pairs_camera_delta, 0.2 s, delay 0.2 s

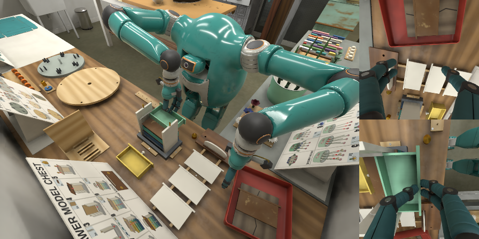R -33 -42 734, -1 66 75, 65 -57 51, 1, tips 0 -9 146, 12 9 146, -12 8 147. L 172 171 558, 0 65 76, -52 65 -55, 93, tips 0 56 145, 12 -54 147, -12 -54 147. Base. Camera 668, 1 -65 -76

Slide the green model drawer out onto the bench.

R: position x=+26 y=-22 z=+20 rotation rx=+0.1 ry=+0.0 rz=+0.0 grip=-1 thumb thumb_x=+0 thumb_y=+16 thumb_z=-9 index index_x=+0 index_y=-12 index_z=-5 middle middle_x=+0 middle_y=-12 middle_z=-5 | L: position x=-70 y=-69 z=+9 rotation rx=+0.1 ry=+2.2 rz=+3.6 grip=+1 thumb thumb_x=+0 thumb_y=+0 thumb_z=+0 index index_x=+0 index_y=+0 index_z=+0 middle middle_x=+0 middle_y=+0 middle_z=+0
